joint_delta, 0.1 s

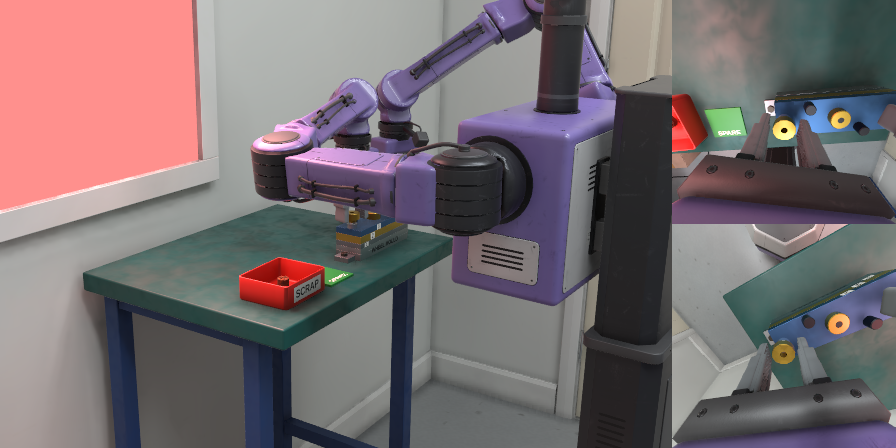R joints 151 25 22 112 -23 -64 65, 468 -206 88, 0 0 -100, 22 98 0, 38. L joints 89 10 98 87 -50 -121 -73, 461 -51 88, 0 0 -100, -22 -98 0, 39. Torso joints 637. Base. Camera -454 1236 538, 57 -77 -29, -80 -60 1

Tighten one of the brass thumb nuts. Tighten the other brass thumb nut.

R447588582498414423198506 L567507428501521587850500 B500500500
